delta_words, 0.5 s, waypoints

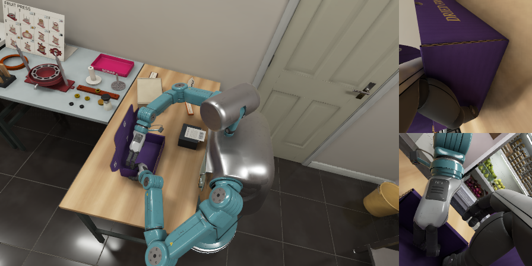R -161 954 564, -20 95 -25, -18 -29 -94, 66, tips 15 7 125, 22 88 125, 4 87 125. L -172 1045 522, -70 71 0, -5 -5 -100, 9, tips 14 -35 123, 28 -58 124, 4 -60 124. Base. Camera 1070, 13 77 62, 99 -16 0

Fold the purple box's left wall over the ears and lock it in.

R right 48 up 21 away 62 tipaway 4 cw 20 tipright 8 open 3t500498500i500501500m500502500 L left 1 up 36 away 2 tipaway 2 cw 7 tipright 8 open 28t501514502i496486501m500489501 B500500500
